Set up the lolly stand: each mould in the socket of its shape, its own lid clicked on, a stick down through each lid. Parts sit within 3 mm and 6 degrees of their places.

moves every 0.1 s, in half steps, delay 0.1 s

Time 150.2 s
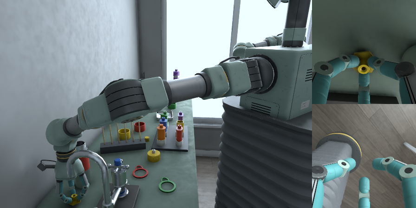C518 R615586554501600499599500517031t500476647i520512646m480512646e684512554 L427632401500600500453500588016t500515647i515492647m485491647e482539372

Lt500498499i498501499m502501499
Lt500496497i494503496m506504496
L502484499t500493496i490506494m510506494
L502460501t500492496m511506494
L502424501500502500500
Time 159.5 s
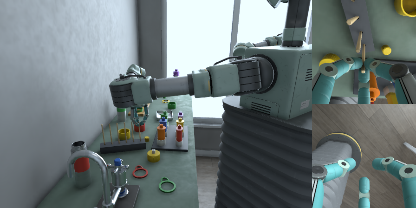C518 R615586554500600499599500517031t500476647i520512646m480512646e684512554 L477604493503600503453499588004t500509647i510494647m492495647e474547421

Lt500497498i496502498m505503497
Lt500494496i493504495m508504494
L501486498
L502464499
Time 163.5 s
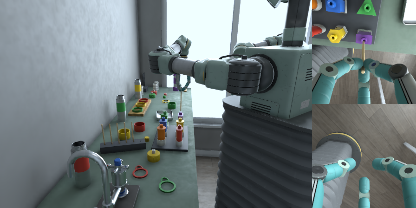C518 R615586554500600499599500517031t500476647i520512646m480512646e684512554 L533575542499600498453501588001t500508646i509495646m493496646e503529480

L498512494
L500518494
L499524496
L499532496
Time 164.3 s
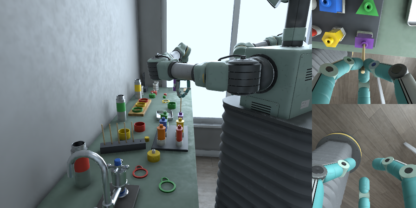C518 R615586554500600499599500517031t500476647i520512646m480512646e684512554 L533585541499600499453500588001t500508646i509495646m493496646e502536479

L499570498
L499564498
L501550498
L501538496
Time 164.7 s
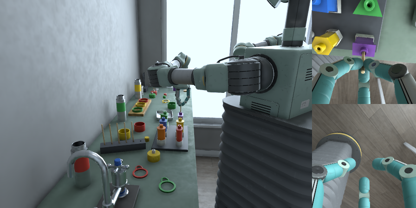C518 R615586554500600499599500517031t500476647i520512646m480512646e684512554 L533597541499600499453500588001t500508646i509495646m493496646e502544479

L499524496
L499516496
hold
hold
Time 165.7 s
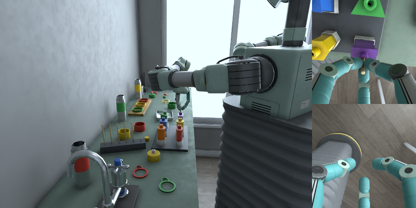C518 R615586554500600499599500517031t500476647i520512646m480512646e684512554 L533602541499600499453500588004t500509647i510494646m492495646e503548478

L496448493t500507500i506497500m494497500e496474501
L473432476502494499500i504498500e477468484
L446436455501486498500
L419454433501480498500t500505500i503498500m496498500
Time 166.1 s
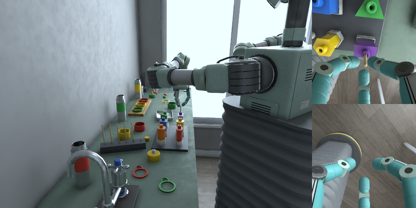C518 R615586554500600499599500517031t500476647i520512646m480512646e684512554 L530595539499600499451500587016t500516647i515492646m487492646e501545477

L401472422499476498500
L393486416500476500500i502499501m497498500
L393492414500476500500
L393494414500476500500
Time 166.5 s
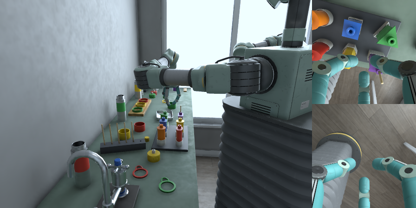C518 R615586554500600499599500517031t500476647i520512646m480512646e684512554 L514590527500600500440500580023t500520647i517490646m483490646e490542464

L395494413500476500500
L393494414500476500500e457502404
L395494413500476500500e464502408
L393496414500476500500e469502405
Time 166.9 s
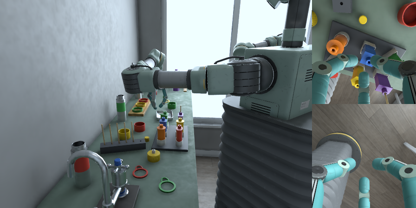C518 R615586554500600499599500517031t500476647i520512646m480512646e684512554 L496590513500600500429500571024t500520647i517490647m483490646e480542447

L393494416500476500500e475496411
L396498417500476500500
L403504421500476500500
L422510435500480500500
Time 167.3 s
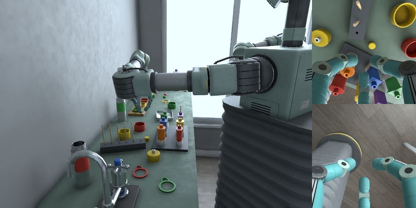C518 R615586554500600499599500517031t500476647i520512646m480512646e684512554 L477590499500600500420500560024t500520647i517490647m483490646e475542431

L443512452500486500500
L468510474
hold
L499500496
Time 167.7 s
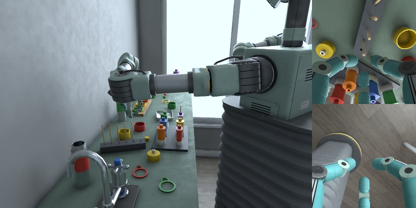C518 R615586554500600499599500517031t500476647i520512646m480512646e684512554 L468592491501600501416500554024t500520647i517490647m483490646e474542421

hold
hold
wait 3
L504498501
hold
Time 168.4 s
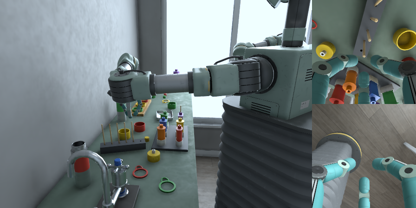C518 R615586554500600499599500517031t500476647i520512646m480512646e684512554 L468592491500600500415500553024t500520647i517490647m483490646e474542421

hold
hold
hold
L501514498501498498500t500498500i497502499m502501500
L501532496503498495500t500495498i493504497m506504498
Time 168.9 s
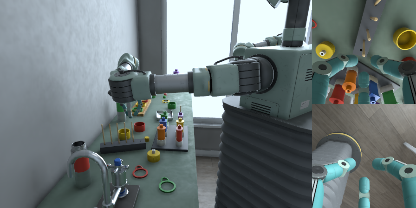C518 R615586554500600499599500517031t500476647i520512646m480512646e684512554 L468592491500600500415500553024t500520647i517490647m483490646e474542421

L501550496505498495500t500499500i498501499m501501500
L501554496t500496499i495503498m505503498
L501546498t500497501i498501501m502501501
L502536499
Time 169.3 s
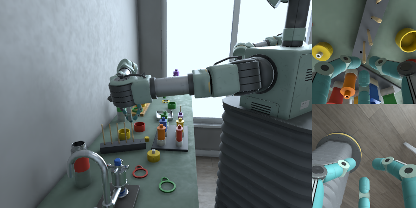C518 R615586554500600499599500517031t500476647i520512646m480512646e684512554 L468599491503600502415501553016t500517646i513493645m486492646e474546420

L502520499t500497501i499501502m502501502
Lt500496501i497502501m503502501
Lt500495500i496502500m504503500
Lt500494500i495503500m505503500
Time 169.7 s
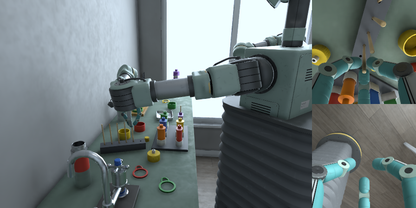C518 R615586554500600499599500517031t500476647i520512646m480512646e684512554 L468604491503600502415501553009t500513647i511494647m489493647e474549420

Lt500494500i495503500m505503500
Lt500498499i498501499m502501499
Lt500496497i494503496m507504496
Lt500495496i492504494m509505494
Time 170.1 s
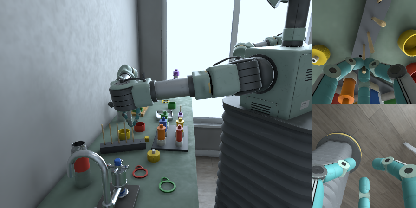C518 R615586554500600499599500517031t500476647i520512646m480512646e684512554 L468604491503600503415501553003t500509648i508495648m491495648e474549419

L502486499m508504495
L502464499i493504496
L515440494500502500500
L536424482501506502500
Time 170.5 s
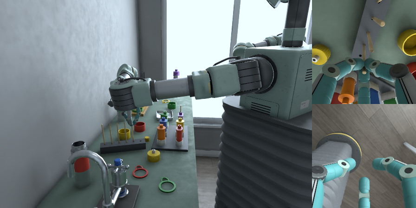C518 R615586554500600499599500517031t500476647i520512646m480512646e684512554 L468602491503600503415501553001t500509647i507496646m492495647e474548420

L564422470499508502500
L590432458499512502500
L608444455498514501500
L617452459498514501500
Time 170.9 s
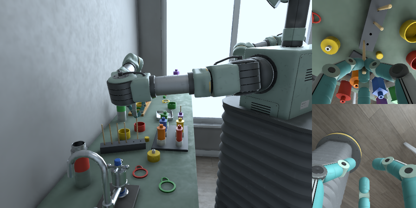C518 R615586554500600499599500517031t500476647i520512646m480512646e684512554 L476590487502600502417500556002t500509646i508496646m492495647e473542416

L620454470498514501500
L625454488498514501500
L625452509498516501500
L622452528498516501500
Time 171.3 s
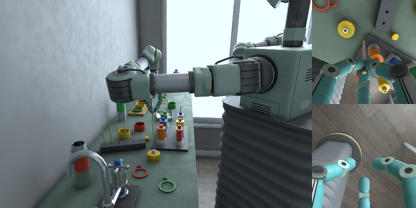C518 R615586554500600499599500517031t500476647i520512646m480512646e684512554 L496583482501600502422500563002t500509646i508496646m492495647e473540416

L616456542498514501500
L610462552498514501500e527488625
L597472550498512501500i493503496m507505495e530496616
L575488539498510501500
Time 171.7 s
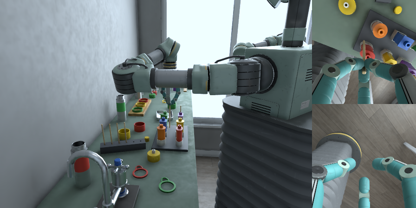C518 R615586554500600499599500517031t500476647i520512646m480512646e684512554 L516576488500600501428500569001t500509646i508496646m492495647e476537434

L551498525
L526500511500504500500
hold
hold
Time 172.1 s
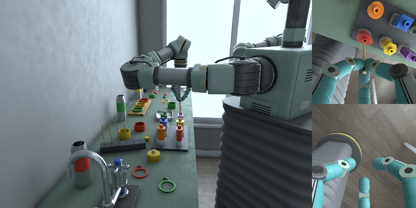C518 R615586554500600499599500517031t500476647i520512646m480512646e684512554 L526574494500600499431500573001t500509646i507496646m492496646e480537447

hold
hold
hold
hold
L498502499502500501500
